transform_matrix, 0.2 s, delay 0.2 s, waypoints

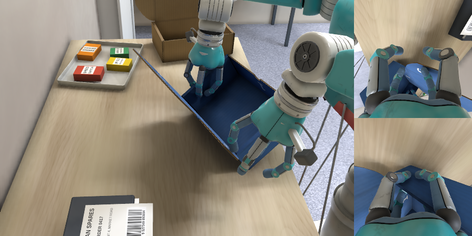R 460 -186 68, 12 4 -99, -85 52 -8, 16, tips 0 -15 124, 15 0 124, 0 15 124, -15 0 124. L 467 137 133, 31 -13 -94, 72 67 15, 55, tips 0 34 123, 34 0 123, 0 -34 123, -34 0 123. Base. Camera 698 552 573, -18 -77 -61, -97 23 0
right matrix: -0.509 -0.853 0.116 0.460 -0.856 0.515 0.035 -0.186 -0.090 -0.081 -0.993 0.068; gripper: 0.016; thumb: 0.000 -0.015 0.124; index: 0.015 0.000 0.124; middle: 0.000 0.015 0.124; ring: -0.015 0.000 0.124
left matrix: -0.615 0.725 0.311 0.467 0.728 0.674 -0.130 0.137 -0.304 0.146 -0.941 0.133; gripper: 0.055; thumb: 0.000 0.034 0.123; index: 0.034 0.000 0.123; middle: 0.000 -0.034 0.123; ring: -0.034 0.000 0.123
base: 0.000 0.000 0.000

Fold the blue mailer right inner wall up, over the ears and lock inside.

right matrix: -0.509 -0.853 0.115 0.460 -0.856 0.516 0.034 -0.187 -0.089 -0.081 -0.993 0.067; gripper: 0.000; thumb: 0.000 0.007 0.112; index: -0.011 0.000 0.107; middle: 0.000 -0.012 0.106; ring: 0.015 0.000 0.105
left matrix: -0.615 0.725 0.311 0.467 0.728 0.674 -0.130 0.137 -0.303 0.146 -0.942 0.133; thumb: 0.000 0.033 0.123
base: 0.000 0.000 0.001
